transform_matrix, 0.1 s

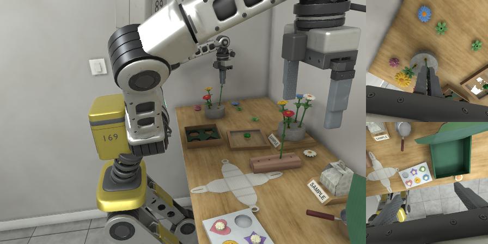R 323 -461 1243, 0 0 -100, 0 -100 0, 110. L 456 521 984, -3 -1 -100, 36 -93 0, 4. Base. Camera 80 -827 1418, 9 90 -43, 99 -14 -9
right matrix: 1.000 0.000 0.000 0.323 0.000 -1.000 0.001 -0.461 0.000 -0.001 -1.000 1.243; gripper: 0.110
left matrix: 0.933 0.359 -0.033 0.456 0.359 -0.933 -0.014 0.521 -0.036 0.001 -0.999 0.984; gripper: 0.004
base: 0.000 0.000 0.000

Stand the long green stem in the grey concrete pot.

left matrix: 0.933 0.360 -0.032 0.454 0.359 -0.933 -0.014 0.520 -0.035 0.001 -0.999 0.974; gripper: 0.000
